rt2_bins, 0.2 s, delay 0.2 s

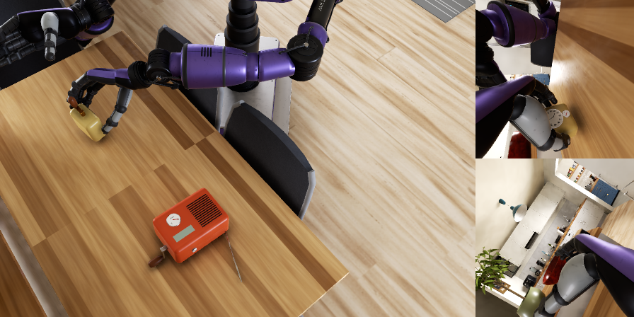R 742 -599 383, 99 2 13, 2 -100 1, 168, tips 26 -18 216, 37 182 218, 7 183 219, -22 184 213, -49 181 180. L 736 -449 83, 59 -47 -65, 60 80 -3, 104, tips 27 -17 218, 37 -147 220, 7 -147 219, -22 -146 212, -48 -145 191. Camera 1614 158 1330, -52 -6 -85, -12 99 0

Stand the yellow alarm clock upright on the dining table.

0 128 128 128 128 128 128 0 128 128 128 128 128 128 128 128 128 128 128 128 128 128 128 127 127 121 128 125 125 120 128 128 128 128 128 128 128 128 128 128 128 128 128 128 128
